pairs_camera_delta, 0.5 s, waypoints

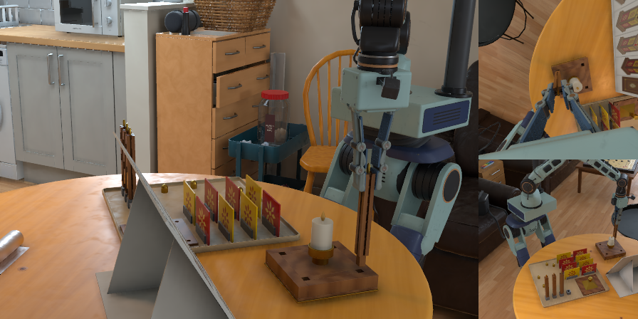R 216 30 1061, -2 96 29, -95 7 -31, 17. Base. Camera 535, 2 -96 -29

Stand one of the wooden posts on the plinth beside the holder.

position x=+0 y=+8 z=+1 rotation rx=-0.1 ry=+0.0 rz=+0.1 grip=-17 | base forward=+0 left=+0 turn_left=+0.0
